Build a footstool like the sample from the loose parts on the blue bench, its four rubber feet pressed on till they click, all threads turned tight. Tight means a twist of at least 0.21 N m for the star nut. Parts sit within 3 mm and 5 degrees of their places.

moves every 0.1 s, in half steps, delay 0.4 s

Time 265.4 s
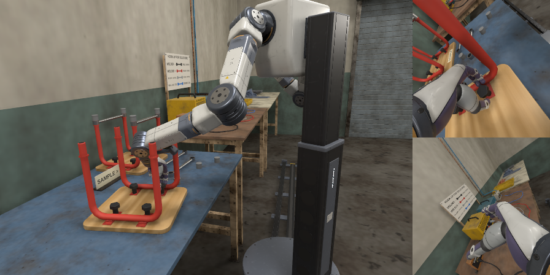C515 R543487659410525535533489594096t515488623i521606624m504606625r487607622l472604602e632540602 L450607480500600500497500400039t515480624i524426626m506426625r490460566l478461559e514525435

L498500500m500505500
Lt500497500m500501500
Li500504499m500502499r500500499
Lt500491498i499507499m500505498r500500497l500499498
Lt501485496i499510498m499508497l500500497
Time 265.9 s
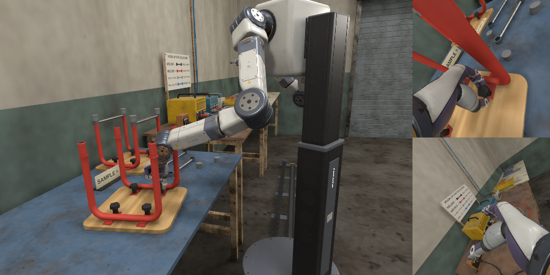C515 R543487659410525535533489594096t515488623i521606624m504606625r487607622l472604602e632539602 L450607480500600500556500417028t515475624i524431626m506432626r490460566l479461559e534530435

Lt501484496m499508497r500500497
L502502502t501483496i499510498m499509497r500500497l501500497
Lm500509497r500500497
Lr500500497l501499498
Lt502483495i499509497r500500497l500500498
hold
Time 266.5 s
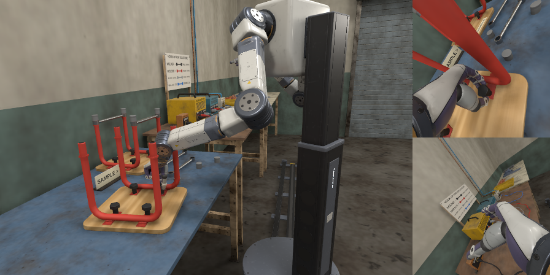C515 R543487659410525535533489594096t515488623i521606624m504606625r487607622l472604602e632539602 L450607480500600500556500417025t515474624i524433626m506434625r490460563l479461556e534530435

L502500500500506500500r500499497l500500498
L502502500498544500500
L502502500498588500500e415478489
L500502500500612498500
L502502500502616498500t503483495r499499499l500499499
L502500500500616498500
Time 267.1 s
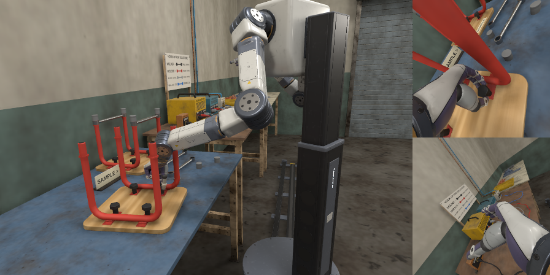C515 R542487659410525535533489594096t515488623i521606624m504606625r487607622l472604602e632539602 L450607480499600500555500416025t515474624i524434625m506434625r491460559l479461553e534530435

L502500500500618498500
L502500498500616498500
L502500498500616500500m500507498r500498499l500499500
L502500498500618500500
L500500498498610498500
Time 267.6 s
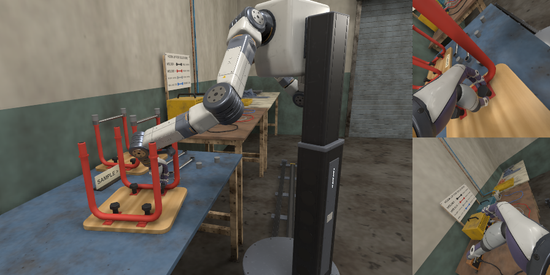C515 R542487659410525535533489594096t515488623i521606624m504606625r487607622l472604602e632539602 L450607480499600500459500409025t515474624i524434625m506435625r490459557l479460551e503523438

L500500498498572498500
L500500498500530500500t502486497i499506499m500505498
L500500498500508500500t500495499i500502499m500502499
L500500496500504500500t500501500i500499500m500499500
Lt500503500i500497500m500497500
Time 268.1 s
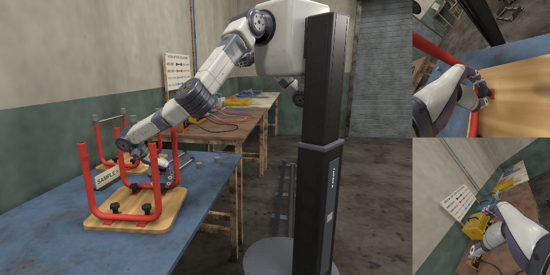C515 R542487659410525535533489594096t515488623i521606624m504606625r487607622l472604602e632539602 L450607480500600500401500483025t515474624i524434625m506435625r490457556l478459551e488520449

L500500500500496500500t500505500i500495500m500495500
L500500502500462500500t501506500i500493500m500492500r500502504l501502502
L500500502500426502500t500503500m500494500r500501503l501502506
L500502500500404502500r500502507l500501504
L502500504502400500500t500499500r500500504l500501503
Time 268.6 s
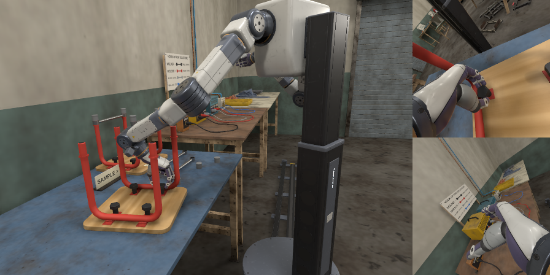C515 R543487659410525535533489594096t515488623i521606624m504606625r487607622l472604602e632539602 L451607480500600500400500492029t515477624i524433625m506433625r490457556l478459551e487520450

L502500502500400500500r500500504l500500502
L500498502500400502500r500500502
L500500500500400502500r500500502l500500502
L500500500502400502500m500501500r500500502
L500500500502400502500r500500502l500500502
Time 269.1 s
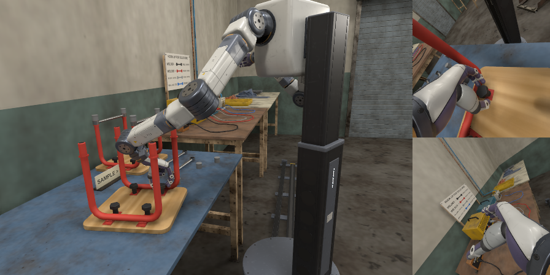C515 R542487659410525535533489594096t515488623i521606624m504606625r487607622l472604602e632539602 L451607480500600500422500438040t515481624i524426625m506426625r490459562l478460556e495522443

L500498500500400502500t500495500i500505500m500505500r500501502
L500498500500398502500m500505500r500501501l501500501
L498498502502406502500m500505500
L498498502502436502500t500496500i500505500m500505500
L498498502500470502500m500501500
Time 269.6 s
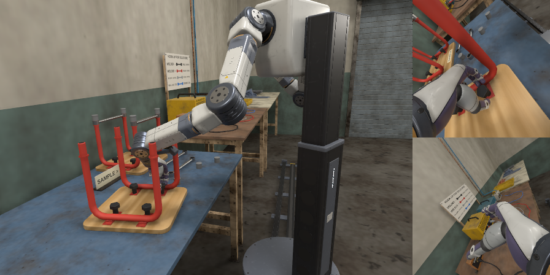C515 R543487659410525535533489594096t515488623i521606624m504606625r487607622l472604602e632539602 L451607480500600500497500400039t515480624i524426625m506426625r490459565l478461559e516525434

L500500500500490502500t500496500i500505500m500499500
L500502500500500500500t500498500i499501500m500503499
L500502500500534500500t501491498i499504499m500506498r500500498l500500498
L500502500500574500500t501489497i499505498m500508498r500500497e429480488
L498500500500596500500t501488497i499506498l501500497
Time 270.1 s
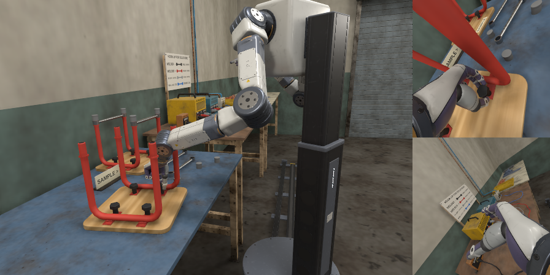C515 R543487659410525535533489594096t515488623i521606624m504606625r487607622l472604602e632539602 L451607480500600500557500418027t515475624i524433625m506431626r490460566l479461560e533528434

L498500500500600500500t500487497i499507498m500507498r500500497
L500500500500600500500t500485496i499507498m500507497r500500497l501499497
L500498500500600498500
L500500500500600498500r500500497l500500498
L498498500500598498500r500500497l500500498
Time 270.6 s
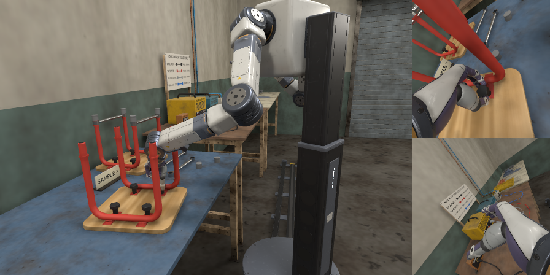C515 R543487659410525535533489594096t515488623i521606624m504606625r487607622l472604602e632539602 L451607480499600500521500402025t516473624i524434625m506433625r490460564l479461557e523526432

L500498500500598498500
L500498500500598498500t499485495r500499497l500499498
L500498502500600500500
L500498502500594500500
L502498500498562500500r499499499l500499499
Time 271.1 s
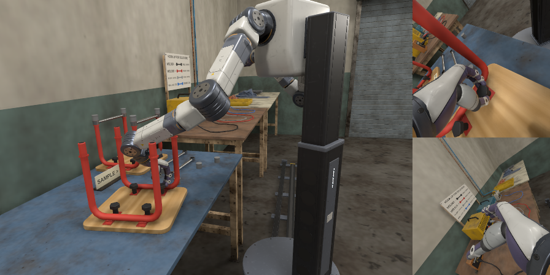C515 R542487659410525535533489594096t515488623i521606624m504606625r487607622l472604602e632539602 L450607480499600500439500421024t516473624i524434625m506433625r490460560l479460554e500522439

L502498500498528498500t500488497i499505499m500505499
L502498500500508500500t500496500i500502500m500502500r500499500
L502498500500504500500t500501500i500499500m500499500r501501500l500501501
L502500500500504500500t500503500i500497500m500497500
L500500502500498500500t500504500i500494500m500494500
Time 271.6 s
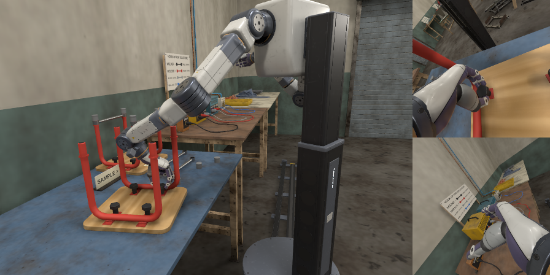C515 R542487659410525535533489594096t515488623i521606624m504606625r487607622l472604602e632539602 L450607480500600500401500487024t516473624i524434625m506433625r490459557l479459552e487520449

L500500502500464500500m500495500
L500500500500426500500t500502500
L502502498500404500500t500502500i500498500r500501502l501500502
L504500502500400500500t500501500i500499500
L502500502500400502500l501501502
